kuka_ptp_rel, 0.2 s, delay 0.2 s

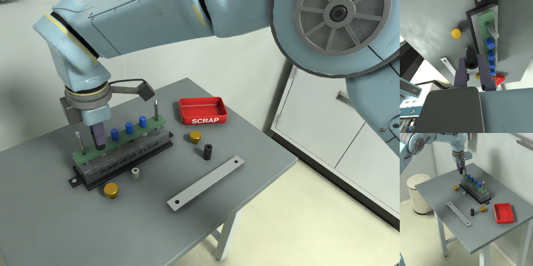R joints -15 52 8 66 -28 74 -81, 672 212 152, 0 0 -100, 99 -10 0, 18. Torso joints 529. Camera 297 335 527, 50 -52 -69, -65 -75 8

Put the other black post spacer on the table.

PTP_REL {A1 0.74, A2 -0.81, A3 -0.19, A4 8.89, A5 2.15, A6 -9.75, A7 4.58}
GRIP(0.0)
